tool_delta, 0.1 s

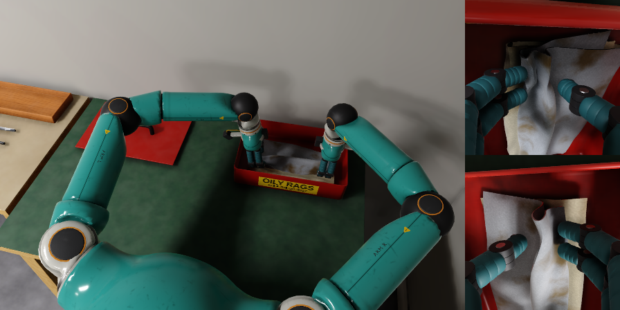R 278 873 726, 4 98 19, -20 19 -96, 28, tips 0 -23 145, 12 22 146, -12 22 147. L 89 877 762, 23 96 15, 15 -19 97, 28, tips 0 23 146, 12 -22 147, -12 -22 147. Base. Camera 924, 1 75 66, 100 -1 0

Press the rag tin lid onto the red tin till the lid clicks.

R500499497500500500501t500500500i500500500m500500500 L500501498500500500501t500500500i500499500m500499500
